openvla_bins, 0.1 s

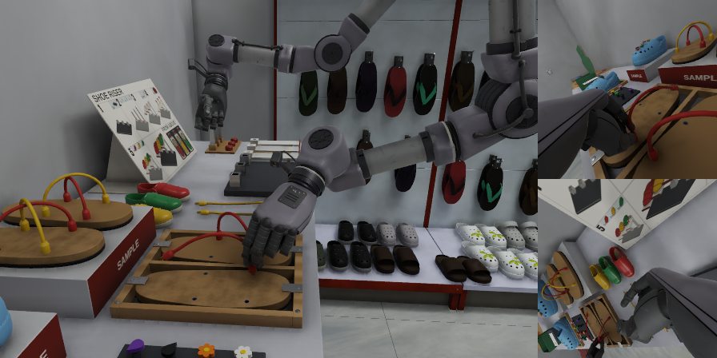R -163 -152 981, 14 45 -88, -33 86 39, 11, tips 15 29 124, 22 65 126, 5 44 74, -11 40 66, -27 38 59. L -21 131 641, -32 92 24, 45 -8 89, 0, tips 15 -41 123, 21 -59 126, 5 -48 124, -11 -41 62, -27 -38 56. Base. Camera 390, 0 -94 -34

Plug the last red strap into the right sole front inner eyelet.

128 128 128 128 128 128 28 128 128 128 128 128 128 128 128 128 128 128 128 128 128 128 128 128 128 128 128 128 0 128 128 128 128 128 128 128 128 128 128 128 128 128 128 128 128 128 128
